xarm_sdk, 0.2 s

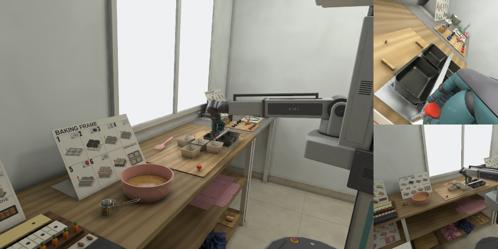R 705 91 92, -1 0 -100, 27 -96 -1, 21, tips 15 28 122, 25 64 123, 6 64 123, -8 28 65, -17 31 56. Base. Camera -222 1418 570, 64 -72 -25, -74 -67 4
arm.set_servo_cartesian([705.5, 91.5, 91.6, -179.6, 0.7, 15.9])
arm.set_gripper_position(193)
arm.move_thumb(15.2, 27.8, 122.3)
arm.move_index(24.6, 63.7, 123.1)
arm.move_middle(6.2, 64.2, 123.0)
arm.move_ring(-7.8, 28.2, 64.5)
arm.move_little(-16.9, 31.2, 55.7)
base.move(0.0, 0.0, 0.0)

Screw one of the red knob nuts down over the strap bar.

arm.set_servo_cartesian([705.2, 91.4, 91.9, -179.7, 0.1, 41.8])
arm.set_gripper_position(247)
arm.move_thumb(14.7, 24.3, 122.3)
arm.move_index(24.6, 69.3, 123.1)
arm.move_middle(6.2, 69.3, 123.0)
arm.move_ring(-7.7, 28.6, 66.2)
arm.move_little(-16.9, 30.6, 58.2)
base.move(0.0, -0.1, 0.0)
